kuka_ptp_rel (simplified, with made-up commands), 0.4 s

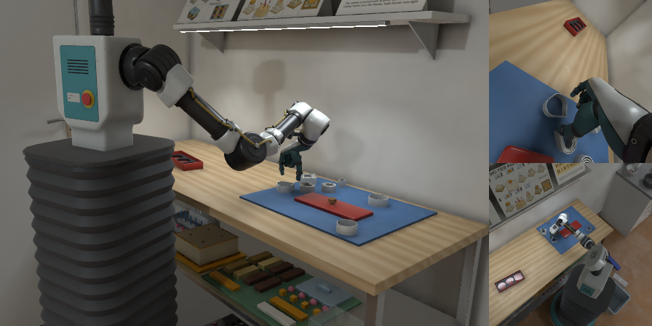R joints 29 32 81 65 -96 -64, 499 -353 68, 1 0 -100, 38 92 0, 46, tips 15 5 124, 15 88 126, 7 43 74, -10 41 65, -22 39 59. Torso joints 403. Base. Camera -915 -1019 500, 83 50 -25, 52 -85 1

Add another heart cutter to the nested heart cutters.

PTP_REL {A1 3.38, A2 -3.58, A3 -5.88, A4 -1.94, A5 -7.28, A6 -12.98}
GRIP(45.1)
SET_little({little_x 0.8, little_y 0.1, little_z 1.0})
